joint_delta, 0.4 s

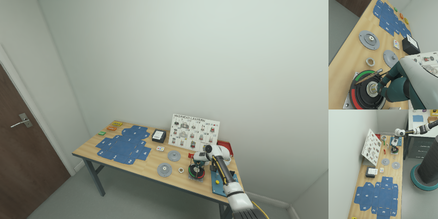R joints 23 26 75 53 -74 -56, 526 -353 891, 6 -3 -100, 69 72 2, 0, tips 14 40 125, 18 50 125, 6 44 66, -10 42 59, -22 41 54. Torso joints 460. Base. Head -12 27. Camera 80 -23 1592, 87 -18 -45, -21 -98 0

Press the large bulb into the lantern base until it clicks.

R502503509501488510501t502505499i500498500m500500502r500499503l501500501 B500500500
